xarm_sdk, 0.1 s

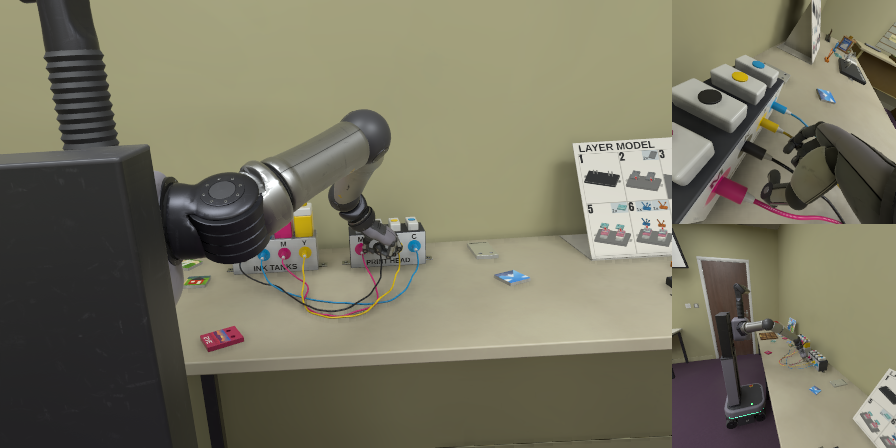R 575 -399 48, 41 10 -91, -13 -98 -17, 16, tips 14 19 91, 14 59 92, 6 36 60, -8 33 55. Base. Camera -614 -314 490, 96 1 -29, 0 -100 -6
arm.set_servo_cartesian([575.2, -398.8, 47.8, -169.6, -22.8, -11.9])
arm.set_gripper_position(168)
arm.move_thumb(14.5, 19.3, 91.4)
arm.move_index(14.0, 59.2, 91.6)
arm.move_middle(5.5, 36.4, 59.8)
arm.move_ring(-8.2, 33.2, 54.7)
base.move(0.0, 0.0, 0.0)

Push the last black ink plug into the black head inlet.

arm.set_servo_cartesian([557.9, -399.3, 70.7, -169.6, -22.7, -11.9])
arm.set_gripper_position(171)
arm.move_thumb(14.4, 19.8, 89.9)
arm.move_index(14.1, 59.3, 91.8)
arm.move_middle(4.7, 36.8, 62.6)
arm.move_ring(-8.2, 34.1, 56.0)
base.move(-0.2, 0.0, 0.0)
